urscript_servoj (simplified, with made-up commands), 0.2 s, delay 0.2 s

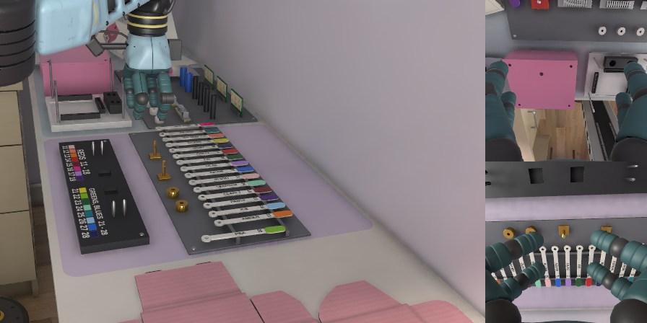R joints 62 59 -63 114 79 -98 -37, 434 -243 900, -1 0 -100, 4 100 0, 40, tips 19 -27 112, 19 29 115, -19 29 115, -19 -29 115. L joints 106 51 -95 94 -80 97 -47, 498 246 1023, 0 0 -100, 0 -100 0, 112, tips 19 66 131, 19 -66 131, -19 -66 131, -19 66 131. Torso joints 663. Base. Camera 243 -1046 1216, 38 82 -43, 92 -38 8
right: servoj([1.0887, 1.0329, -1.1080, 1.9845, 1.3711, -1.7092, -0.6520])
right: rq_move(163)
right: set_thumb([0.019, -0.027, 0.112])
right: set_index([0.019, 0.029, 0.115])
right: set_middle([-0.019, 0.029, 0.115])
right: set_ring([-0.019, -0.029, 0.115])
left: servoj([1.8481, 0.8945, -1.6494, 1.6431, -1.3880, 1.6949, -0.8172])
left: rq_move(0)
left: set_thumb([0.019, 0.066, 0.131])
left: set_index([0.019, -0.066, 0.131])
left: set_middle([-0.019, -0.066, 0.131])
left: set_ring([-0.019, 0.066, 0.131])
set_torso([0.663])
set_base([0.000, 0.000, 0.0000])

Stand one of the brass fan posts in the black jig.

right: servoj([1.0212, 0.9219, -1.1716, 1.7475, 1.2375, -1.5722, -0.7503])
right: rq_move(213)
right: set_thumb([0.019, -0.017, 0.109])
right: set_index([0.019, 0.017, 0.109])
right: set_middle([-0.019, 0.017, 0.109])
right: set_ring([-0.019, -0.017, 0.109])
left: servoj([1.8484, 0.8951, -1.6492, 1.6439, -1.3874, 1.6954, -0.8168])
set_base([0.000, 0.000, 0.0002])
